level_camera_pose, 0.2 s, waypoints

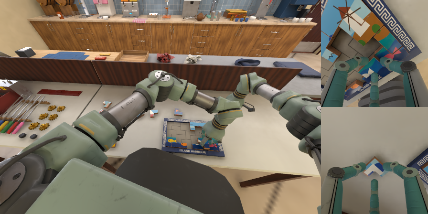R 423 544 433, 0 100 0, -100 0 -7, 42, tips 0 -29 146, 25 15 147, -25 14 146. L 241 551 246, -7 100 -6, 93 5 -37, 30, tips 0 22 146, 20 -11 146, -20 -12 146. Base. Head 19 48. Camera 588, 0 75 66, 100 0 0
R606636358500600500400500493042t500500500i500500500m500500500 L560638311493600494593505463030t500500500i500500500m500500500 B500500500 E500500

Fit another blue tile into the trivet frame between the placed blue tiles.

L560638311497600498593502463015t500489495i486508493m514508493
